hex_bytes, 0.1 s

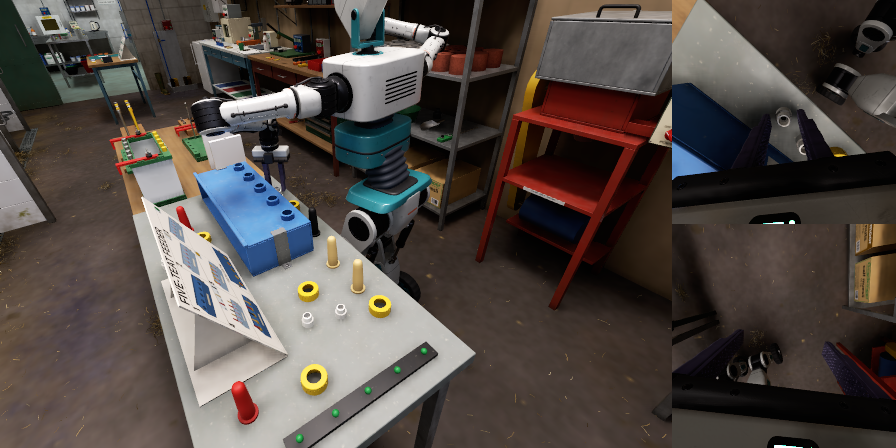R 160 367 1730, 0 100 0, 96 0 28, 128. L -261 617 1148, 0 100 0, 99 0 -10, 42. Base. Camera 643, -3 57 82, 100 4 0

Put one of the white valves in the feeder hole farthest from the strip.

800800800800800800000800800800800800800E0F800800800
